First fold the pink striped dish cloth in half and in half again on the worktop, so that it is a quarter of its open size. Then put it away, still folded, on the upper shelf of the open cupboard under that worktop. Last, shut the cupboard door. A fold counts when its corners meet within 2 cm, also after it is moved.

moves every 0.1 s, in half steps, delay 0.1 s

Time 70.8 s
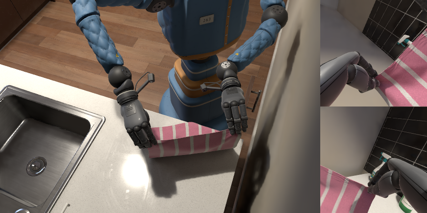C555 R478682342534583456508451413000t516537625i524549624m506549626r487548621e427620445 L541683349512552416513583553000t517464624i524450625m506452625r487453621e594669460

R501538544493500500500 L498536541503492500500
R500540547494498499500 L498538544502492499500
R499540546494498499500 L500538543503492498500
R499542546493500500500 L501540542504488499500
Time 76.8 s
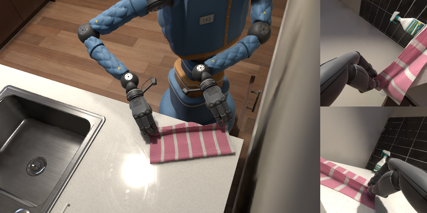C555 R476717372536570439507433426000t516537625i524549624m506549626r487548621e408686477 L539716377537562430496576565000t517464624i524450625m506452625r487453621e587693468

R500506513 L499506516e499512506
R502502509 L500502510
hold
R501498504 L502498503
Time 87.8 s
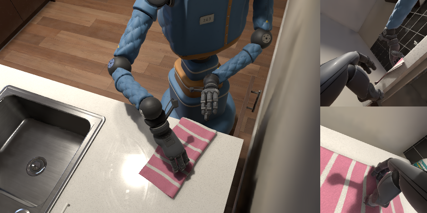C555 R496721347500600499556499417056t517512624i527584625m506585625r484583621e444693431 L527727393490523403510597523056t516490624i527417625m506417624r484417621e598716485

R503504508500484500500t499497500
Rm500499500
Rt499496500
Rt500496500
hold
Rt500496500
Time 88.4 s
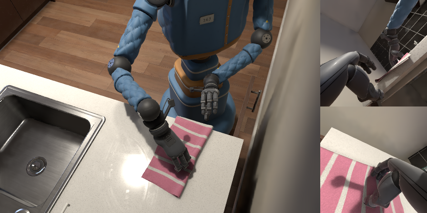C555 R496721347500600499563499422057t516511624i527584625m506585625r484583621e444692430 L527726393490523403510597523056t516490624i527417625m506417624r484417621e598716485

Rm500499500
R503504508500494500500
R503504510500488500500
R503504510500484500500
R503504510500486500500t501497500
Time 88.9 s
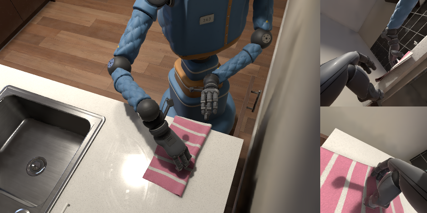C555 R497721348500600499569499427058t516510624i527584625m506584625r484583621e444692430 L527726393490523403510597523056t516490624i527417625m506417624r484417621e598716485

R503504508500492500500m500499499
R502504506
hold
Rm500501501
Rt502498500
R502504506502498499500
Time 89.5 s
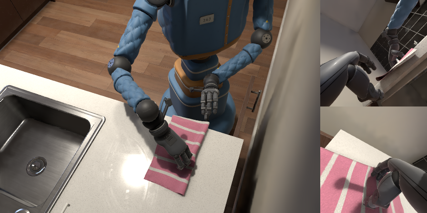C555 R497722349500600499571499430058t516509624i527584625m506583624r484583621e444692430 L527726393490523403510597523056t516490624i527417625m506417624r484417621e598716485

Rt502499500
R503500508500500500500m500501500
R503494508
R502488506
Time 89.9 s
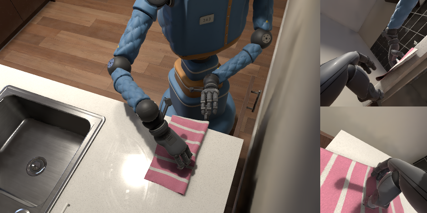C555 R497721349500600499571499430059t518508624i527584625m506583625r484583621e444692430 L527727393490523403510597523056t516490624i527417625m506417624r484417621e598716485

R501478504t500500499
R501458504t499501500
R501444504
R498446517494502495500
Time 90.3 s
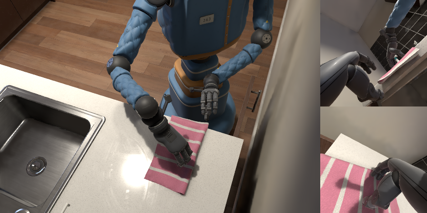C555 R497714349500600499571499430059t517509623i527584625m506584625r484583621e443689429 L527726393490523403510597523056t516490624i527417625m506417624r484417621e598716485

R494456535489504488500t499501500e455494526
R486474555482506483500
R485486566478508477500
R488494567478508477500e414490582
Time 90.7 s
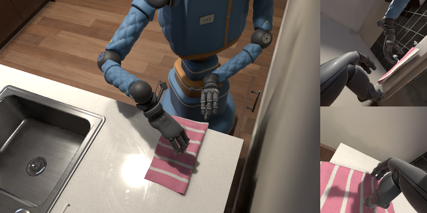C555 R495708357510599489568485428058t517510623i527584625m506584625r484583621e434689436 L527726393490523403510597523056t516490624i527417625m506417624r484417621e598716485

R490496560480506480500
R494496555481506482500
R496498551482504483500e462506563
R494498549485504484500e484540565
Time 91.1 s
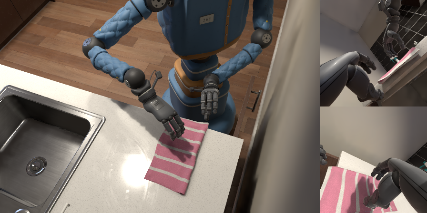C555 R494707369524593472560464429058t516510623i527584625m506584625r484583621e417685453 L527726393490523403510597523056t516490624i527417625m506417624r484417621e598716485

R491500552485506484500e500568573
R487498560480508480500e507578592
R487498570476508478500e514580612
R488500571475510476500e517564620
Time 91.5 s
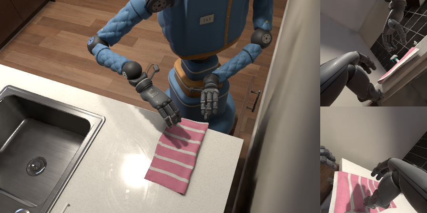C555 R492707382536582456549443434058t516510623i527584625m506584625r484583621e416702477 L527726393490523403510597523056t516490624i527417625m506417624r484417621e598716485

R490506567475510476500
R498518554473512478500
R506528541474516479500
R511534534476518478500
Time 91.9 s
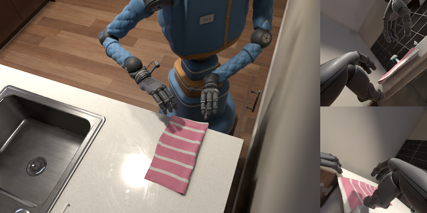C555 R491709392543567439534426442058t516510623i527584625m506584625r484583621e421711497 L527726393490523403510597522056t516490624i527417625m506417624r484417621e598716485

R512538533476518478500
R511540532474518479500
R511538532474516479500
R511538532474516479500
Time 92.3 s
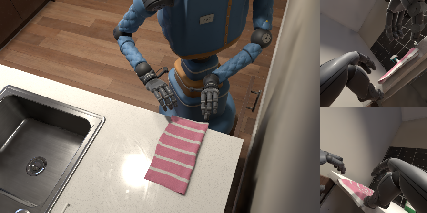C555 R493717398543546422513412454058t516510623i527584625m506584625r484583621e435719514 L527726393490523403510597523056t516490624i527417625m506417624r484417621e598716485

R512538529474518479500
R515534526477518480500
R517530520480514483500 L502496499
R527518502486510488500 L500496493503502500500
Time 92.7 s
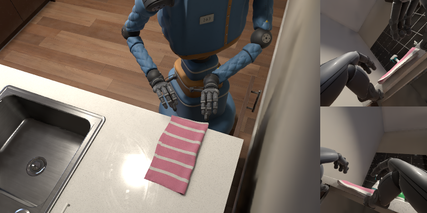C555 R496725404537525411494405471058t516510623i527584625m506584625r484583621e444723520 L527726393490523403510597523056t516490624i527417625m506417624r484417621e597716485

R532508483492504493500 L498496487504504499500
R529500478 L499496488504504499500
R521498484 L501496492504504499500
R512496493 L500496497
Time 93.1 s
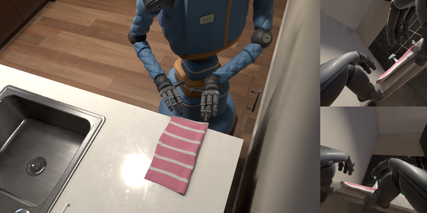C555 R502727400536519408489403476058t516510623i527584625m506584625r484583621e452728517 L527727390488527404511596525056t516490624i527417625m506417624r484417621e597714483

hold
hold
hold
R499498498 L499498498
R495498494 L496498495
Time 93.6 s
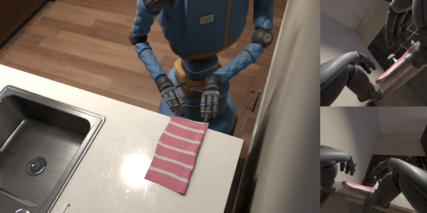C555 R502727400536519409489404476058t516510623i527584625m506584625r484583621e453729516 L527726389488527405511596526056t516490624i527417625m506417624r484417621e598714483

R492498489 L494496489
R488496484 L492496483
R487496480 L489496478
R486498478 L489498478
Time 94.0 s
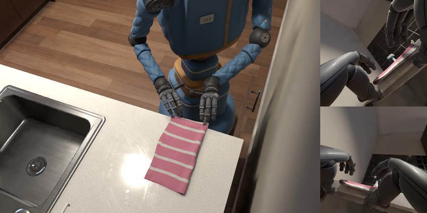C555 R500727396536519409489404476058t516510623i527584625m506584625r484583621e452729513 L525727386487527405511596526056t516490624i527417625m506417624r484417621e595713482

R487498480 L489496478
R490496483 L491496482
R492496486 L493496488
R495496494 L497498492
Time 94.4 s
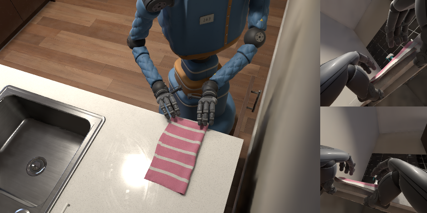C555 R497727391536519409489404476058t516510623i527584625m506584625r484583621e451729509 L523727381488527405511596526056t516490624i527417625m506417624r484417621e588710480

R499496498
L501496502
hold
hold
R500494503t500505500i500495500m500495500r500495500 L502494503t500495500i500505500m500505500r500505500
